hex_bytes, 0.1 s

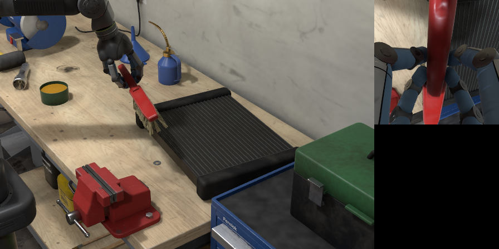R -169 772 1561, 31 95 8, 89 -26 -37, 24, tips 0 -21 145, 18 5 144, 2 19 145, -19 -4 145. Camera 968, -1 51 86, 100 1 0

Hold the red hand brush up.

done
